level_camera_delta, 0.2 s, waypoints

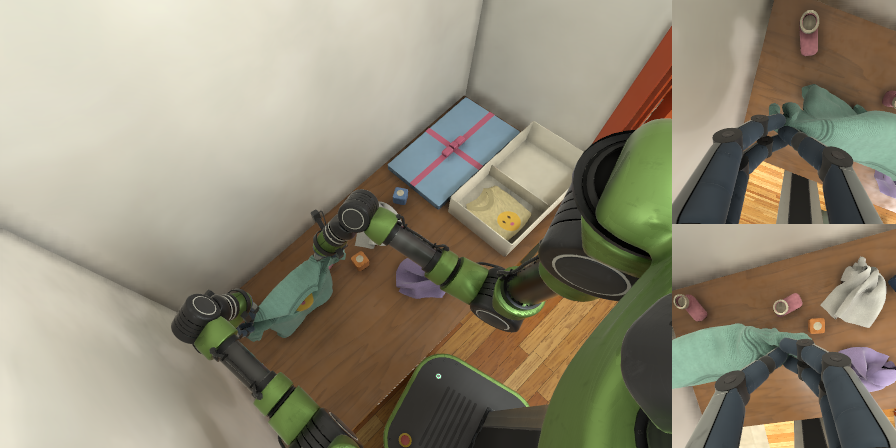R -165 992 403, -18 97 16, 82 6 57, 0, tips 0 -5 146, 12 4 146, -12 5 148. L -373 992 217, -8 99 -11, 55 13 82, 0, tips 0 3 144, 12 -7 146, -12 -1 145. Base. Camera 1257, -13 89 43, 99 15 0

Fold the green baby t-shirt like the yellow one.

R493456509507501504500t500525485i500482491m500477488 L490456508497500501500t500479487i500518491m500514492 B500500500
